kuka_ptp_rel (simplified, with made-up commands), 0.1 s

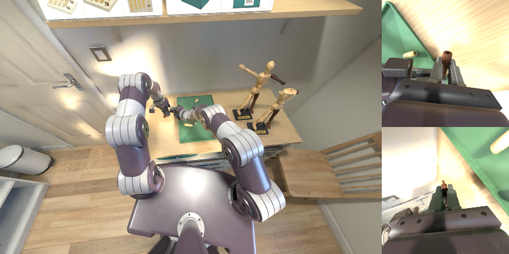R joints -33 58 36 56 -33 -37 -72, 561 227 86, 52 73 -44, -25 -36 -90, 15. L joints 13 39 34 66 15 44 -51, 516 257 94, 0 -18 -98, 45 88 -16, 18. Torso joints 760. Base. Camera 11 12 801, 51 8 -86, 15 -99 0

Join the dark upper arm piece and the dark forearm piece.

R: PTP_REL {A1 -0.05, A2 0.00, A3 0.03, A4 0.00, A5 0.10, A6 -0.01, A7 -0.06}
R: GRIP(0.0)
L: GRIP(0.0)
